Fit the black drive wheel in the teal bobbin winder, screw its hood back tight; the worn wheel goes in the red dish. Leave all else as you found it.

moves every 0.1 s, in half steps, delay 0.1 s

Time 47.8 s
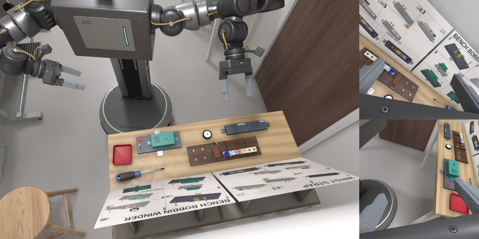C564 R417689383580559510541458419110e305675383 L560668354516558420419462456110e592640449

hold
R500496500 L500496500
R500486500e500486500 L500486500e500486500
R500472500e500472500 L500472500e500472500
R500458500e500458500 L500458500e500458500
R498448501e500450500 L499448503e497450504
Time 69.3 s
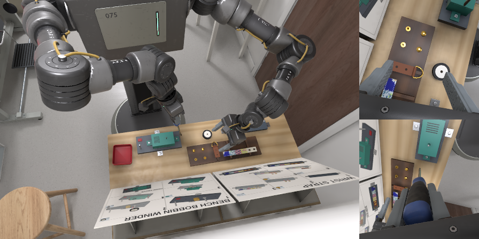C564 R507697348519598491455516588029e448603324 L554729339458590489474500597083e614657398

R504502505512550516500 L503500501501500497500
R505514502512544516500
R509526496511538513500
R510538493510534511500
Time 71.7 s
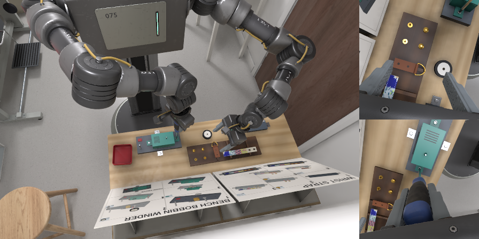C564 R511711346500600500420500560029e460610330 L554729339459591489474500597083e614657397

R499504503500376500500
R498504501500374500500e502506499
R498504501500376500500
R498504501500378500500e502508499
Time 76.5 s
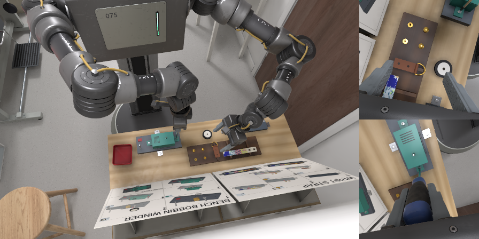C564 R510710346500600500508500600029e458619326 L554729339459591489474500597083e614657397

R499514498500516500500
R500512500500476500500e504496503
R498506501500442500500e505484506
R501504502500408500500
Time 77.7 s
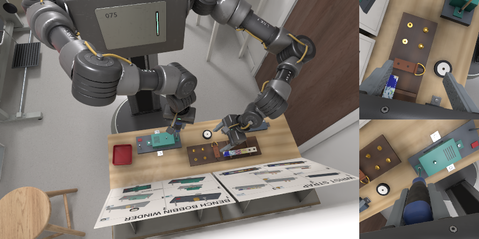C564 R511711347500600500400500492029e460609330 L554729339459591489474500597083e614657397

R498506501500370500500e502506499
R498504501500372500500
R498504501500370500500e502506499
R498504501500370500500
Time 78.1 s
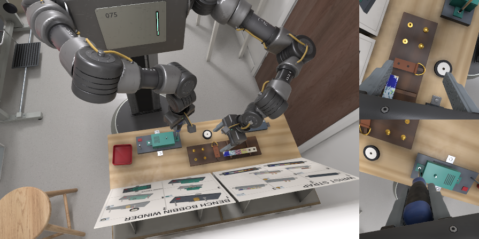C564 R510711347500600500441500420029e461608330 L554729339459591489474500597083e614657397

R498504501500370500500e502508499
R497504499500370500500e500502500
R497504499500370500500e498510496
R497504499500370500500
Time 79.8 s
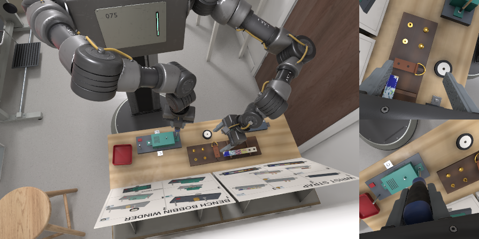C564 R510710347500600500599500489029e460607331 L554729339459591489474500597083e614657397

R498498501500590500500
R501498502500612500500
R501500502500624500500
R501500502500628500500
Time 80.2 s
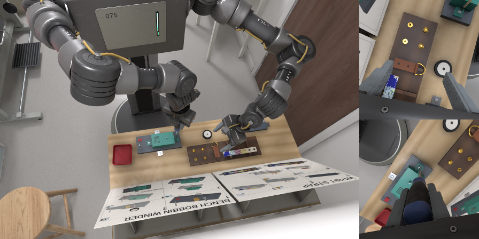C564 R510709347500600500574500433029e459612328 L554729339459591489474500597083e614657397

R500500500500628500500
R500500500500628500500
R500500500500628500500e502512499
R500500500498626501500
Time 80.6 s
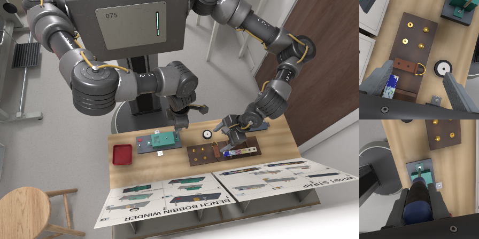C564 R510710347500600500498500400029e458617326 L554729339459591489474500597083e614657397

R503498501498626501500e504492505
R501500502500628500500
R502498499500628500500e501494502
R499500498500628500500e500500500
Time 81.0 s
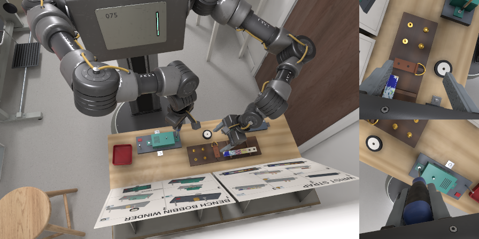C564 R511710347500600500423500436029e458618326 L554729339459591489474500597083e614657397

R499498498500626500500e501494502
R500500500500628500500e500500500
R500500500500626500500e500500500
R499500498500628500500e500500500
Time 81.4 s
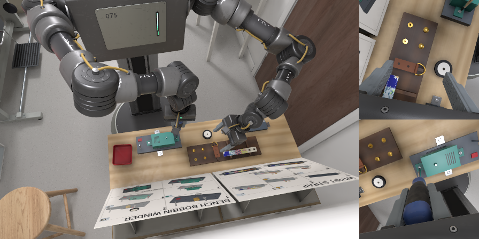C564 R511710347500600500401500516029e458617326 L554729339459591489474500597083e614657397

R497500499500628500500e496508495
R497500499500628500500e500502500
R497498499500628500500e500502500
R497498499500624500500e502488504
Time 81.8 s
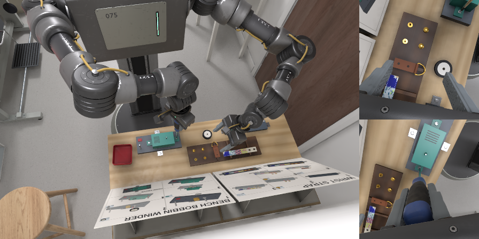C564 R510710346500600500448500585029e458617326 L554729339459591489474500597083e614657397

R498498501500608500500
R498500501500586500500
R498510501500552500500
R499516498500516500500
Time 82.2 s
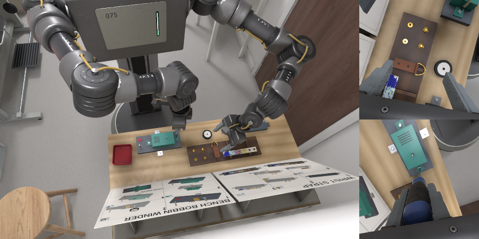C564 R510710346500600500513500599029e458619326 L554729339459591489474500597083e614657397

R500514500500476500500
R500506500500442500500
R500504500500408500500
R500504500500386500500
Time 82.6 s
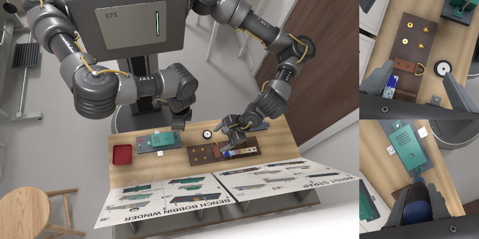C564 R510711346500600500493500600029e458618326 L554729339459591489474500597083e614657397

R501504502500372500500
R501504502500370500500
R499504503500370500500
R499504503500370500500e513468518
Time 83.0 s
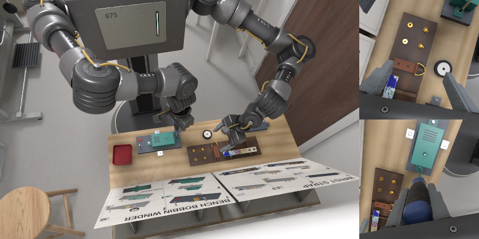C564 R511711346500600500422500562029e459613328 L554729339459591489474500597083e614657397

R499504503500370500500
R499504503501370502500e511484513
R498504501501370502500
R498504501500370500500e503504501
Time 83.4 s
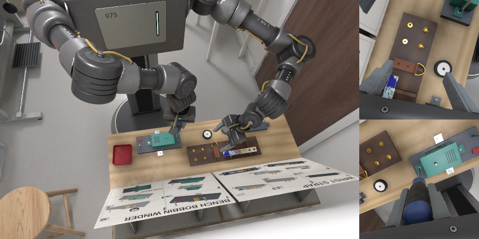C564 R511711347500600500402500481029e461608331 L554729339459591489474500597083e614657397

R496504500500370500500
R496504502500370500500e498508496
R497504499500370500500
R497504499501370502500e502508499
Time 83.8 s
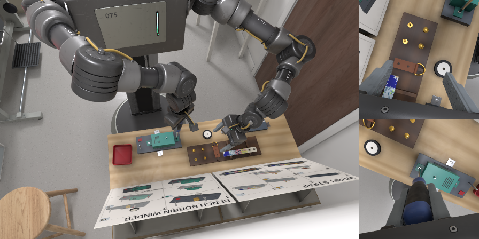C564 R510711347500600500450500414029e461608330 L554729339459591489474500597083e614657397

R497504499501370502500
R497504499500370500500e498506496
R497504499500372500500e498506496
R497504499500372500500e498508496
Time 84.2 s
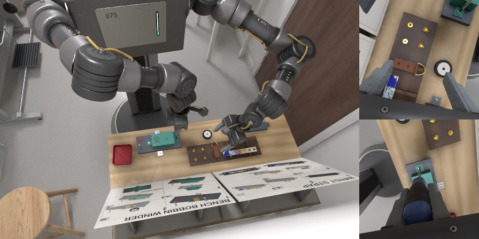C564 R510711347500600500533500405029e461608330 L554729339459591489474500597083e614657397

R499504498500370500500e500500500
R499504498500372500500e499504498
R499504498500390500500e498506496
R499504498500412500500
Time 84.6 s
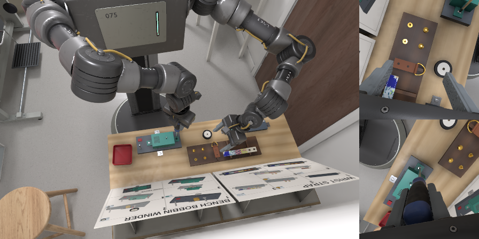C564 R510711347500600500592500461029e460608330 L554729339459591489474500597083e614657397

R499506498500446500500
hold
hold
hold
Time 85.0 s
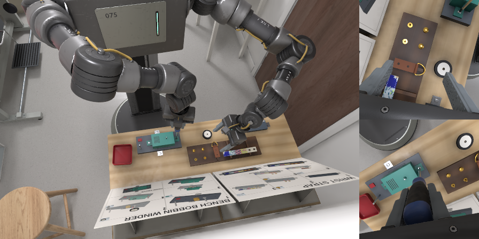C564 R510711347500600500600500491029e461607331 L554729339459591489474500597083e614657397

R500496500
R500488500500504500500
R500488500500528500500
R498492501500558500500
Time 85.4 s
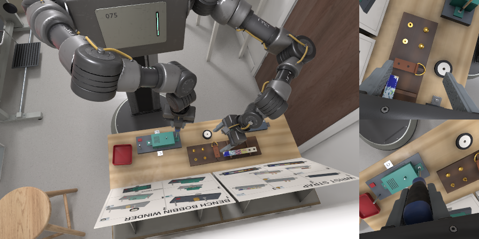C564 R510710347500600500599500485029e460607331 L554729339459591489474500597083e614657397

R498498501500590500500
R500500500500612500500
R501500502500626500500
R501500502500628500500
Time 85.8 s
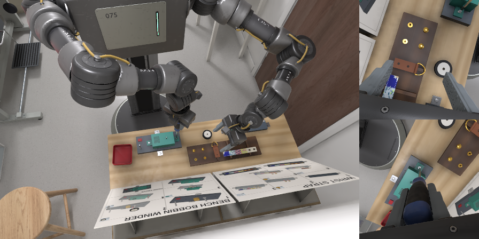C564 R510709347500600500566500425029e459612328 L554729339459591489474500597083e614657397

R501500502500626500500
R500500500500626500500
R500500500498628501500e498510496
R500500500498628501500e504500503
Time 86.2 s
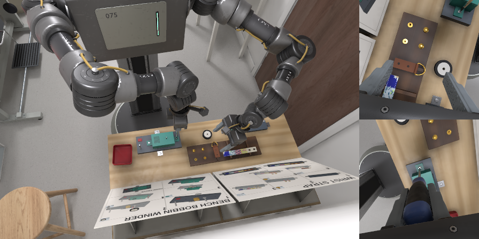C564 R510710347500600500487500401029e458617326 L554729339459591489474500597083e614657397

R501498502498626501500e504492505
R501498502500628500500e500502500
R500498500500626500500e500500500
R499500498500626500500e500500500
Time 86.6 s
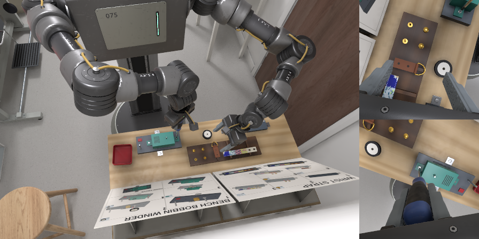C564 R511709347500600500417500444029e458617326 L554729339459591489474500597083e614657397

R499500498500628500500e500498500
R500500500500628500500e500500500
R500500500500628500500e500502500
R499500498500628500500e501496502
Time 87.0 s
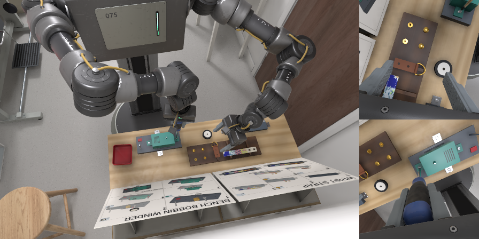C564 R511710347500600500404500527029e458617326 L554729339459591489474500597083e614657397

R499498498500628500500
R499498498500626500500e501494502
R497500499500628500500
R497498499500624500500e501494502
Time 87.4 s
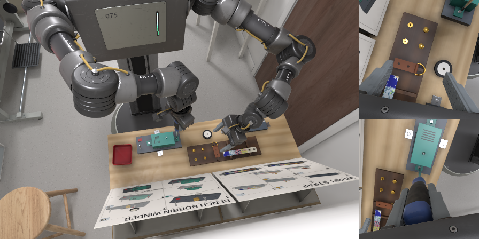C564 R510709346500600500457500590029e458617326 L554729339459591489474500597083e614657397

R498500501500610500500e496500497
R499500498500586500500
R498510501500550500500
R498516501500516500500
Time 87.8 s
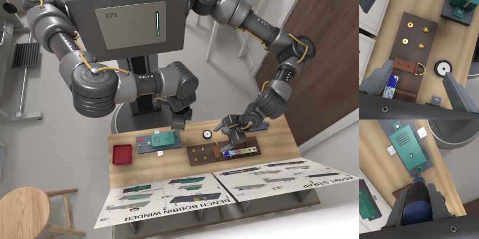C564 R510710346500600500515500599029e458618326 L554729339459591489474500597083e614657397

R500512500500476500500
R500506500500442500500
R500504500500408500500
R501504502500386500500
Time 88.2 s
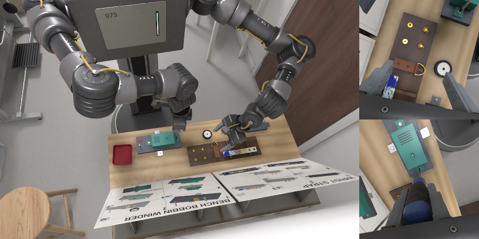C564 R510711346500600500484500599029e458617326 L554729339459591489474500597083e614657397

R501504502500374500500
R501504502500370500500
R499504503500370500500
R499504503500370500500e513470518
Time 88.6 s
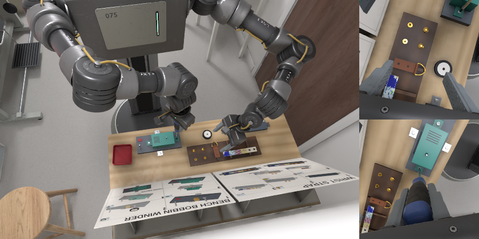C564 R511711346500600500415500553029e459612328 L554729339459591489474500597083e614657397

R499504503500370500500
R498504501501370502500e506488508
R498504501500370500500
R498504501500372500500e503504501
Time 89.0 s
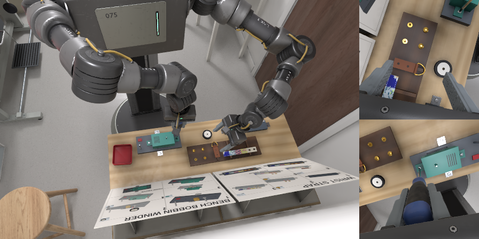C564 R511711347500600500404500471029e461608330 L554729339459591489474500597083e614657397

R498504501500370500500
R498504501500370500500e502506499
R497504499500370500500e498506496
R497504499500370500500e498508496
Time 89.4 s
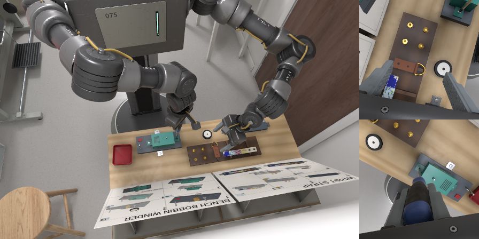C564 R510711347500600500459500409029e461608330 L554729339459591489474500597083e614657397

R497504499500370500500e500502500
R497504499500370500500e504502503
R497504499500370500500e498506496
R499504498500370500500
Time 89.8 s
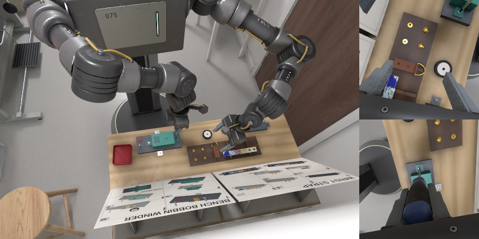C564 R510711347500600500542500409029e461608330 L554729339459591489474500597083e614657397

R499504498500370500500e501498502
R499504498500374500500e498508496
R499504498500390500500
R499504498500412500500
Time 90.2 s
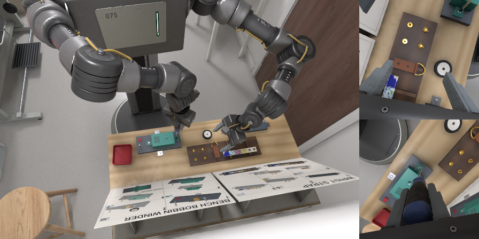C564 R510711347500600500595500469029e460608330 L554729339459591489474500597083e614657397

R499504498500446500500
hold
hold
hold
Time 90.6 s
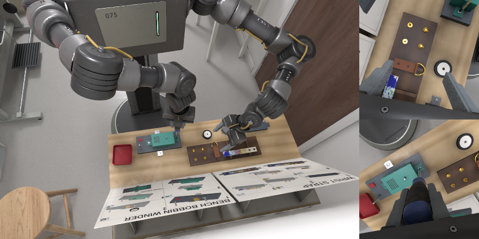C564 R510711347500600500600500491029e461607331 L554729339459591489474500597083e614657397

R500496500
R500488500500504500500
R500488500500528500500
R498492501500558500500
R498498501500592500500
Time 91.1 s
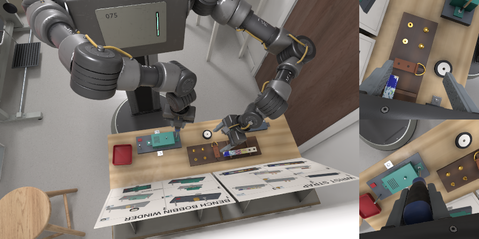C564 R510709347500600500598500480029e460607331 L554729339459591489474500597083e614657397

R498500501500612500500
R501500502500624500500
R501500502500626500500
R503500501500628500500
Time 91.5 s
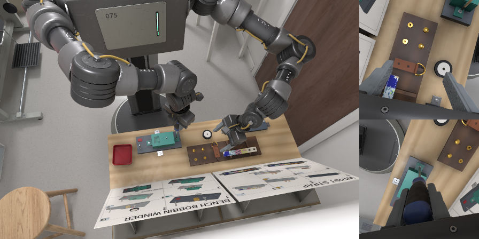C564 R510709347500600500558500419029e459613328 L554729339459591489474500597083e614657397

R500500500500628500500
R500500500500628500500e497518495
R500500500498628501500e503504501
R501500502498626501500e504498503
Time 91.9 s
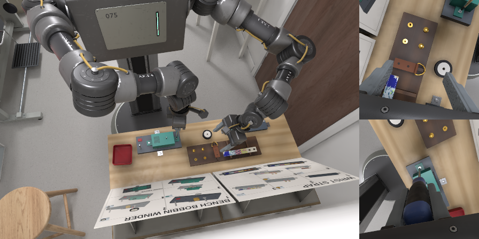C564 R510709347500600500476500403029e458617326 L554729339459591489474500597083e614657397

R501498502500626500500e504500503
R502498499500626500500e499506498
R501498497500628500500e500498500
R499500498500628500500e500502500
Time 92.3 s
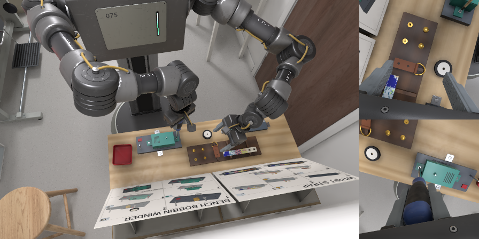C564 R511709347500600500411500454029e458617326 L554729339459591489474500597083e614657397

R500500500500626500500e501494502
R500500500500628500500
R499498498500628500500e501496502
R497500499500628500500e496502497
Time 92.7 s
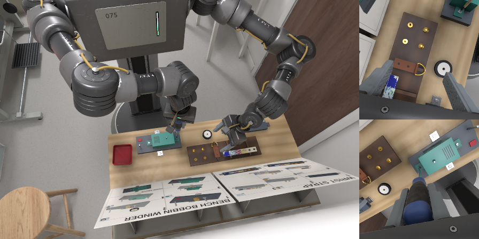C564 R511709347500600500407500537029e458618326 L554729339459591489474500597083e614657397

R497500499500626500500e502490504
R498500501500628500500
R497498499500626500500e500500500
R498498501500608500500e500498500
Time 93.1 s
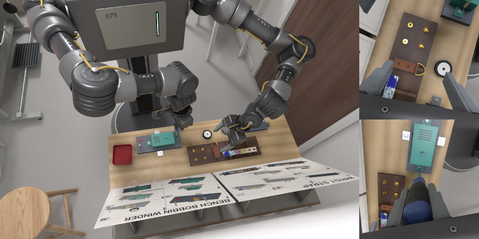C564 R510709346500600500467500594029e458618326 L554729339459591489474500597083e614657397

R499500498500586500500
R498510501500552500500
R500516500500516500500
R500514500500476500500e504498503
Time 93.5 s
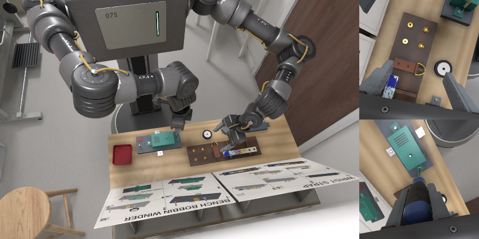C564 R510710346500600500517500599029e458619326 L554729339459591489474500597083e614657397

R500506500500442500500e505484506
R500504500500408500500
R501504502500384500500
R501504502500374500500
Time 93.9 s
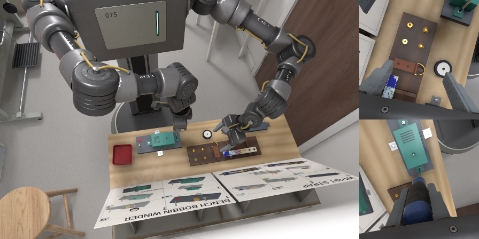C564 R510711346500600500474500597029e459615327 L554729339459591489474500597083e614657397

R499504503500370500500
R498504501500372500500
R499504503500370500500
R498504501501370502500
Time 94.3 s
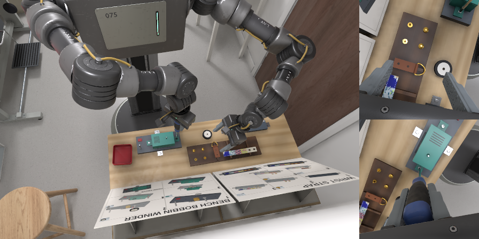C564 R511711346500600500410500544029e460610329 L554729339459591489474500597083e614657397

R499504503501370502500e506490508
R498504501500370500500e504502503
R496504502500370500500e499504498
R496504500500370500500e500500500
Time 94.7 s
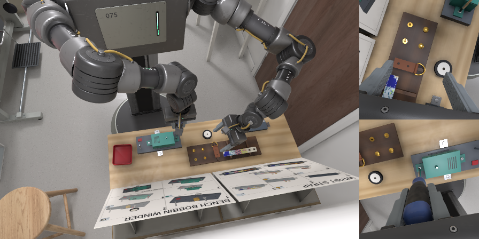C564 R511711347500600500408500461029e461608330 L554729339459591489474500597083e614657397

R497504499500370500500e500500500
R497504499501370502500e502506499
R497504499501370502500
R497504499500370500500e499504498
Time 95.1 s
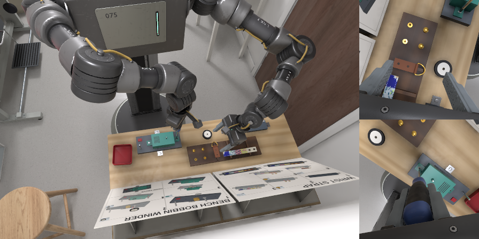C564 R510711347500600500469500405029e461608330 L554729339459591489474500597083e614657397

R497504499500370500500
R497504499500372500500e499506498
R497504499500370500500e500500500
R497504499500370500500e503502501
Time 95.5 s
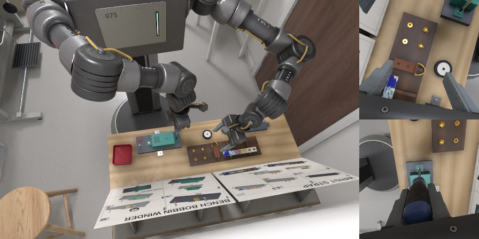C564 R510711347500600500552500414029e461608330 L554729339459591489474500597083e614657397

R499504498500374500500e498506496
R499504498500390500500
R499504498500412500500
R499504498500446500500
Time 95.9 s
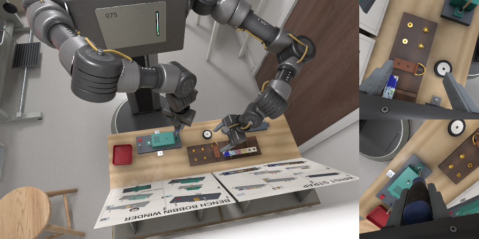C564 R510711347500600500597500475029e461607331 L554729339459591489474500597083e614657397

hold
hold
hold
R500496500
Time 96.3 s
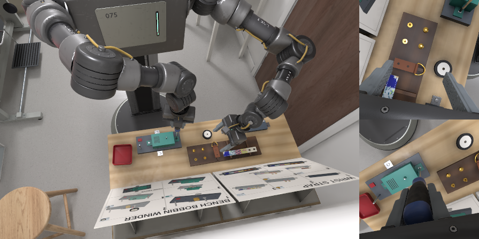C564 R510711347500600500600500491029e461606331 L554729339459591489474500597083e614657397

R498488501500504500500
R498488501500528500500
R498492501500558500500
R501498502500590500500
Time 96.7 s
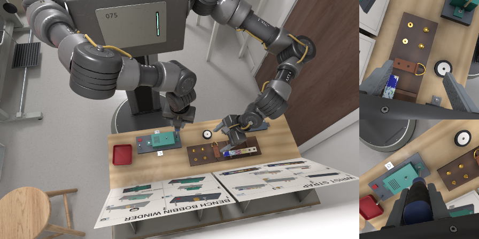C564 R510709347500600500596500474029e460606331 L554729339459591489474500597083e614657397

R500500500500612500500
R501500502500624500500
R501500502500626500500
R501500502500628500500
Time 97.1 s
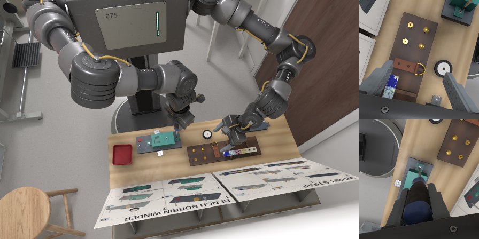C564 R510709347500600500550500413029e459612328 L554729339459591489474500597083e614657397

R500500500500628500500
R500500500498628501500e497516495
R500500500498626501500e499504498
R501500502500626500500
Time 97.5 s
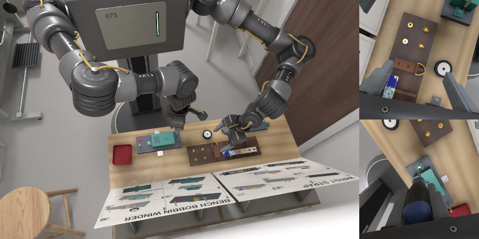C564 R510709347500600500467500406029e458616327 L554729339459591489474500597083e614657397

R501498502500628500500e500500500
R502500499500628500500
R501498497498626501500e504492505
R500500500500628500500e500500500
